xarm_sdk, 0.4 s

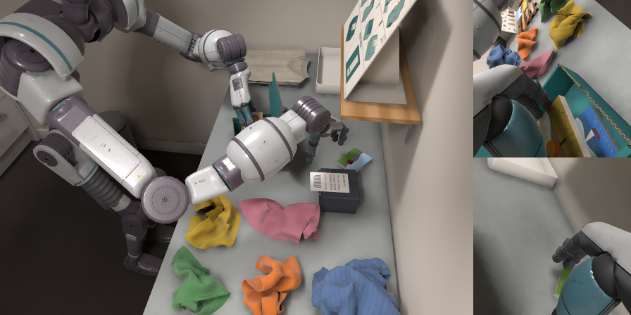R 822 14 879, -1 0 -100, 61 79 0, 119, tips 21 -13 152, 30 129 154, 6 129 155. L 565 100 913, 36 7 -93, -17 99 1, 93, tips 22 -3 153, 30 -118 154, 5 -114 155. Base. Camera 774 -872 1728, -19 68 -71, 98 21 -7
right.set_servo_cartesian([821.6, 14.1, 878.8, -179.8, -0.3, 142.0])
right.set_gripper_position(850)
right.move_thumb(21.3, -13.1, 152.0)
right.move_index(30.2, 129.0, 153.7)
right.move_middle(6.0, 129.2, 154.6)
left.set_servo_cartesian([564.6, 99.9, 912.9, 179.3, 21.7, -170.7])
left.set_gripper_position(664)
left.move_thumb(21.5, -2.7, 153.4)
left.move_index(29.6, -117.7, 154.1)
left.move_middle(5.4, -114.4, 154.8)
base.move(0.0, 0.0, 0.0)

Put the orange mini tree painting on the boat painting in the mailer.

right.set_servo_cartesian([894.3, 42.6, 844.3, -180.5, 0.2, 141.8])
right.move_thumb(21.3, -12.7, 151.7)
right.move_index(30.1, 129.3, 154.2)
right.move_middle(6.0, 128.7, 154.6)
left.set_servo_cartesian([568.9, 89.7, 906.9, 179.7, 21.9, -170.6])
left.set_gripper_position(554)
left.move_thumb(21.5, -16.7, 153.4)
left.move_index(29.3, -106.2, 155.0)
left.move_middle(6.4, -112.4, 153.8)
base.move(-0.1, 0.1, 0.0)
